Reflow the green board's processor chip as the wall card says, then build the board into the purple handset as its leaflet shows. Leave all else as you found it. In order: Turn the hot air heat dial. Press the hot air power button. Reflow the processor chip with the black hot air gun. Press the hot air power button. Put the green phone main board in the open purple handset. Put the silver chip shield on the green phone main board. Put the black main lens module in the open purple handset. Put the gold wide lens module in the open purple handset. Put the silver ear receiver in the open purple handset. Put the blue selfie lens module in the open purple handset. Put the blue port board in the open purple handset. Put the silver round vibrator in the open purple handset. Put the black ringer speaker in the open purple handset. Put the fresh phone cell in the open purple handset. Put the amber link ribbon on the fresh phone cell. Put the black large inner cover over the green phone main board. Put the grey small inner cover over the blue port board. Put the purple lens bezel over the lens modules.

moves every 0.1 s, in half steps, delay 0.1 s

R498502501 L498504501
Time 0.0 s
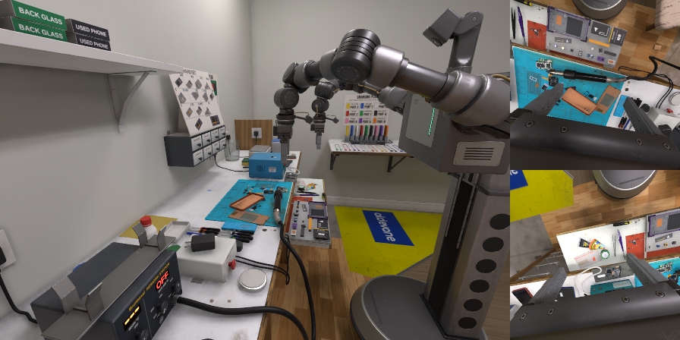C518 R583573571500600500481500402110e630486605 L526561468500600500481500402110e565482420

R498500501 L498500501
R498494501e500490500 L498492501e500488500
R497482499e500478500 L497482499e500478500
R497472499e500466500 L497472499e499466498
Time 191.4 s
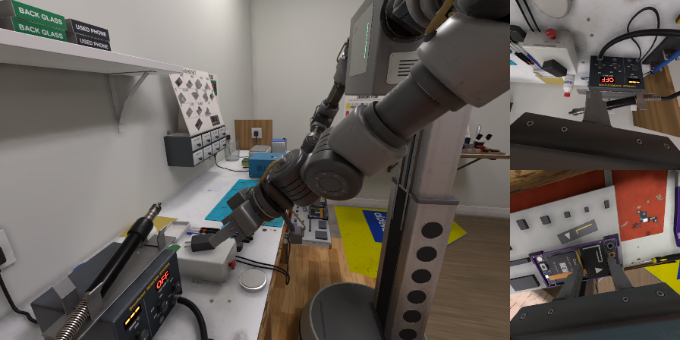C518 R569626504500600500521500598046e585539565 L477572353427566516467487406000e557485301

hold
R500504500500502500460
R501504502500502500460
R501506502500500500460
R501506502
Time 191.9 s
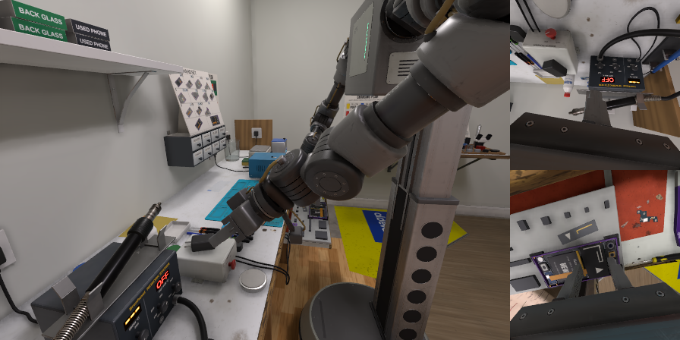C518 R569626504500600500522500598038e585539565 L477572353427566517467487406000e557485301

R500506500500500500469
R500506500
R500510500
R500512500
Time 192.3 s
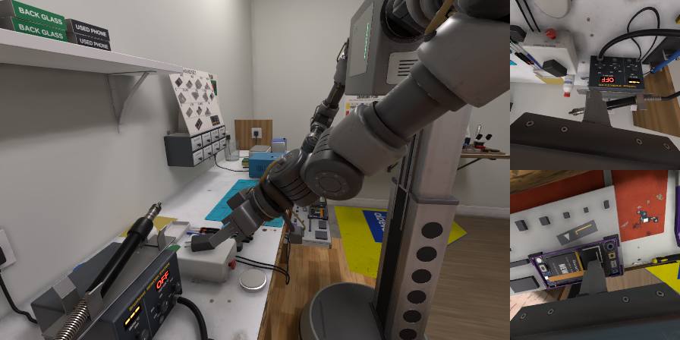C518 R569627504500600500522500598000e585539565 L477572353427566517467487406000e557485301

R500512500
R500512500
R500512500
R500514500
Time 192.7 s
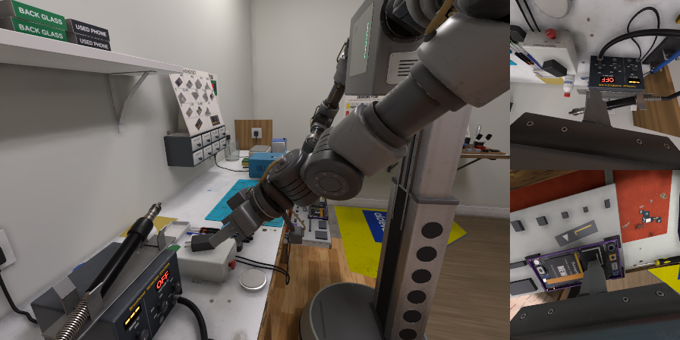C518 R569629504500600500522500598000e585539565 L477572353427566517467487406000e557485301

R500518500
R500522500
hold
R502518499
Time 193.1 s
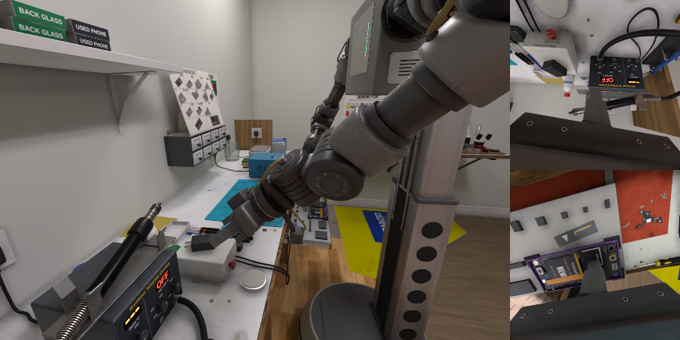C518 R569630504500600501522499598000e585539565 L478572352427566517467487406000e556485301

R502508499
R502498499
R502492499
R500486500
hold
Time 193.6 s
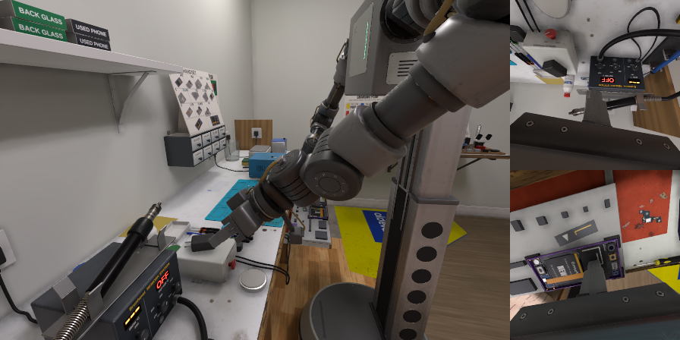C518 R569628504500600500522500598000e585539565 L477572353427566516467487406000e557485301

hold
hold
R487496498498496501540
R470490498498490501540
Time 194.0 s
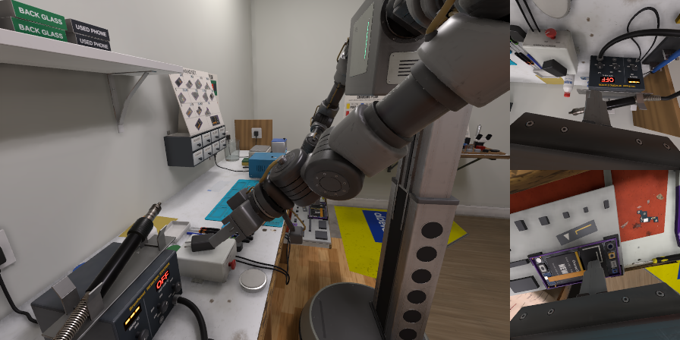C518 R569627504500600500522500598000e585538565 L477572353427566516467487406000e557485301

R446490496500484500540
R430494495500480500540
R437500494500484500540
R454504497500490500533
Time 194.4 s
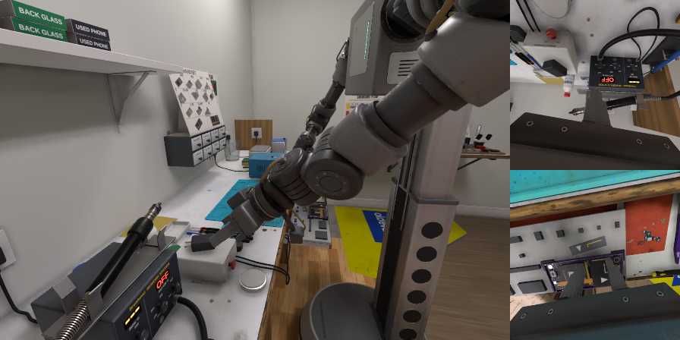C518 R557625503500600499510501599052e576537562 L477572353427566516467487406000e557485301

R480506498
R492502501500498500500
hold
R500502500
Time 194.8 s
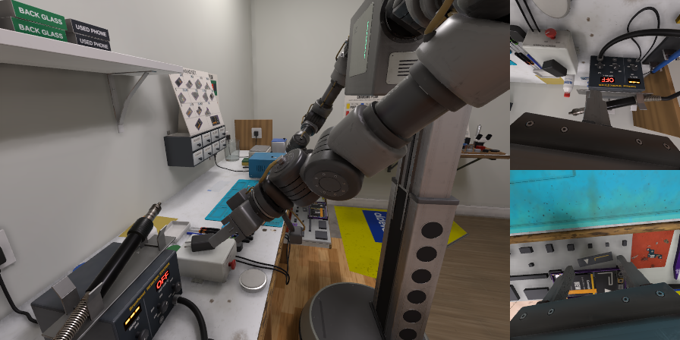C518 R553625503500600500507500600078e574537561 L477572353427566517467487406000e557485301

hold
hold
hold
R500514500
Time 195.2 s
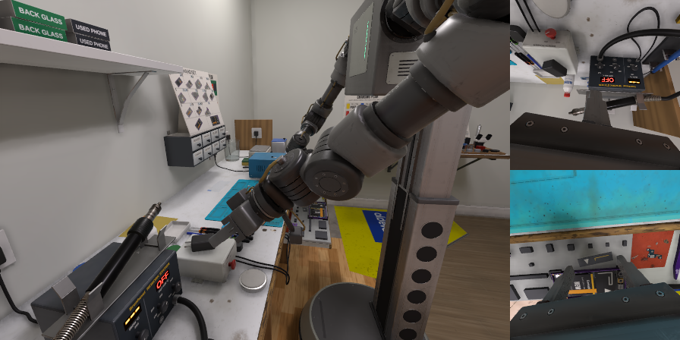C518 R553625503500600500507500600078e574537561 L477572353427566517467487406000e557485301

R500524500
R502528499
R501526502
R500520500
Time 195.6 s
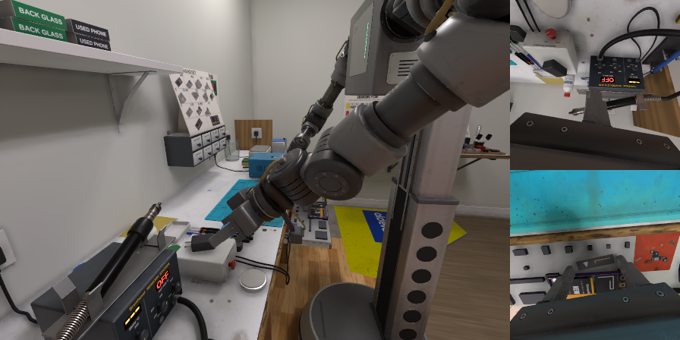C518 R553630503500600500507500600078e574538560 L477572353427566517467487406000e557485301

R500514500
R500508500
hold
hold
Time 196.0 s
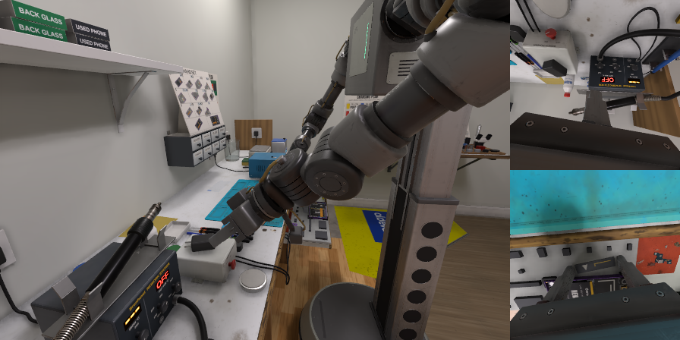C518 R553632503500600500507500600078e575538560 L477572353427566517467487406000e557485301

R500502500500498500489
hold
R500502500500500500500
hold
hold
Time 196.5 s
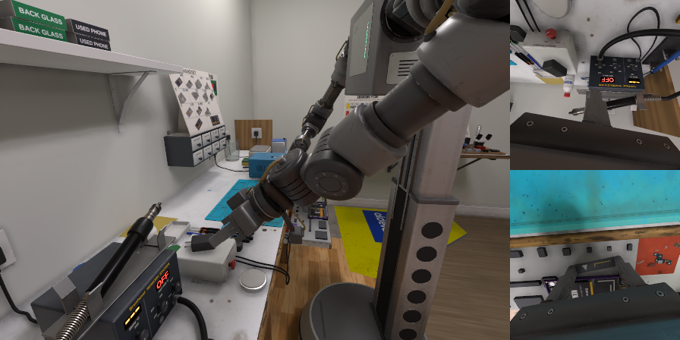C518 R553632503500600500507500600070e574538560 L477572353427566517467487406000e557485301

hold
R500504500500500500495
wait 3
R500490500
R501478497500496500500
R503470490500478500500
R509470478502456499500
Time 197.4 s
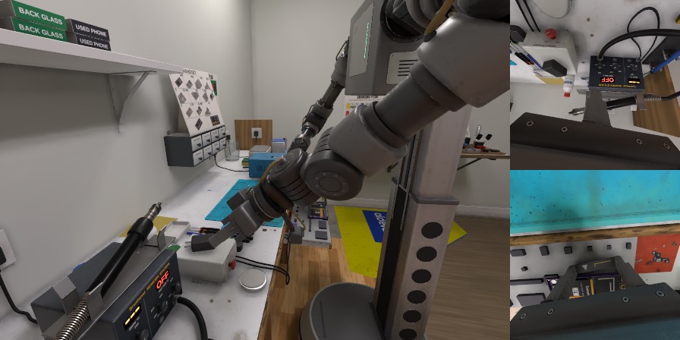C518 R553628502500600500504500600070e573538560 L477572353427566517467487406000e557485301

R516480461500430500500
R520492449500408500500
R523500445500398500500
R523500443500396500500
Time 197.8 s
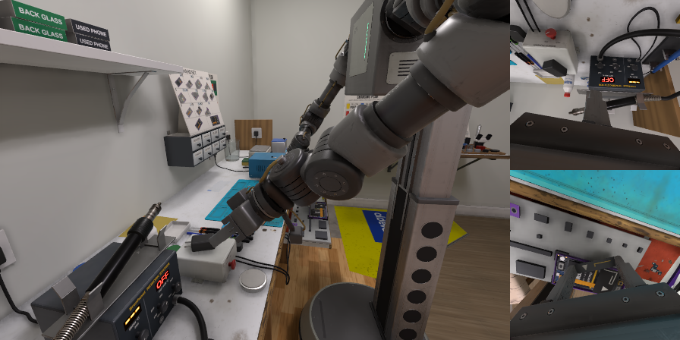C518 R557625494500600500453500588070e566537554 L477572353427566516467487406000e557485301

R523502445499396498500
R521502450501400497500
R520510455500424500500
R517518458500452500500
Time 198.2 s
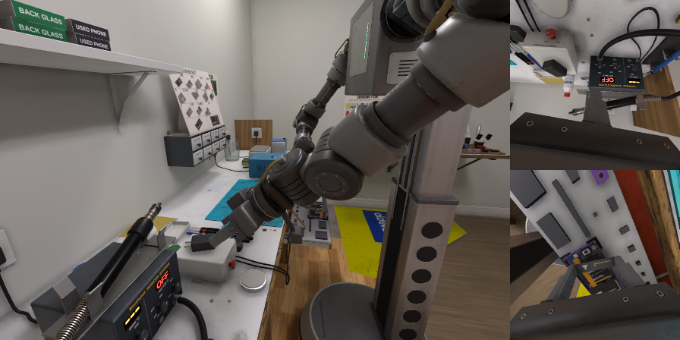C518 R561625484500600500407500536070e557537543 L477572353427566516467487406000e557485301

R512516475500478500500
hold
hold
hold
